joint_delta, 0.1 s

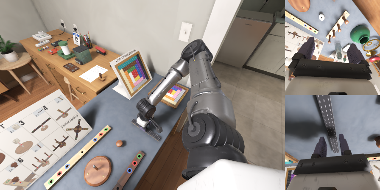R joints 33 96 -79 133 58 -54 74, 229 -439 54, 0 0 -100, 44 90 0, 37. L joints 97 23 -85 103 98 -96 80, 479 42 334, 0 0 -100, 0 100 0, 94. Torso joints 402. Base. Head -79 47. Camera 175 -78 711, 13 -67 -73, -98 -19 0

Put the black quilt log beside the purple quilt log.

R492488493489485509506500 B500500500
